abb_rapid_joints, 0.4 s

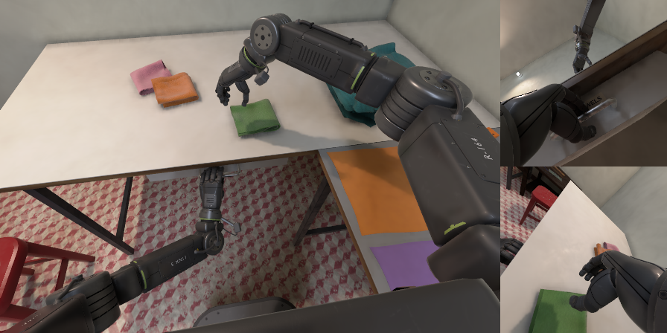R joints 83 24 -80 69 93 -62 -28, 625 -46 902, 5 -8 -100, 37 93 -5, 37, tips 13 15 104, 18 64 105, 3 64 105, -10 65 102, -23 66 92. L joints 24 17 -77 67 -103 -68 142, 528 18 714, 94 -25 -25, -25 0 -97, 22, tips 13 -20 104, 17 -54 106, 3 -56 105, -11 -55 102, -23 -58 92. Torso joints 642. Base. Head -9 54. Camera 126 -11 1302, 57 -9 -81, -15 -99 0
T_ROB_R: MoveAbsJ [82.8,23.9,-80.2,68.9,92.9,-61.6,-28.3], vmax, fine, tool0;
T_ROB_R: g_MoveTo 37.0;
T_ROB_R: Set_thumb [12.7,14.7,104.2];
T_ROB_R: Set_index [17.9,64.2,105.5];
T_ROB_R: Set_middle [3.3,64.4,104.9];
T_ROB_R: Set_ring [-10.1,64.6,102.0];
T_ROB_R: Set_little [-22.8,66.2,91.6];
T_ROB_L: MoveAbsJ [24.3,16.7,-76.7,66.6,-102.6,-68.5,141.9], vmax, fine, tool0;
T_ROB_L: g_MoveTo 22.3;
T_ROB_L: Set_thumb [12.9,-20.3,104.3];
T_ROB_L: Set_index [17.2,-54.3,105.6];
T_ROB_L: Set_middle [3.4,-56.1,105.4];
T_ROB_L: Set_ring [-10.6,-55.4,102.5];
T_ROB_L: Set_little [-22.8,-58.1,91.7];
Set_torso [641.9];
Set_base [0.0,0.0,0.0];
Set_head [-8.6,54.3];

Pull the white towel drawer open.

T_ROB_R: g_MoveTo 37.2;
T_ROB_R: Set_thumb [12.6,14.8,104.1];
T_ROB_R: Set_index [18.0,64.1,105.5];
T_ROB_R: Set_middle [3.3,64.5,104.9];
T_ROB_R: Set_ring [-10.1,64.7,102.0];
T_ROB_R: Set_little [-22.9,65.9,92.2];
T_ROB_L: g_MoveTo 7.9;
T_ROB_L: Set_thumb [12.9,-26.8,104.4];
T_ROB_L: Set_index [17.2,-44.6,105.7];
T_ROB_L: Set_middle [3.4,-48.0,105.4];
T_ROB_L: Set_ring [-10.7,-45.7,102.5];
T_ROB_L: Set_little [-22.8,-49.9,91.8];
Set_base [-0.2,0.0,0.0];
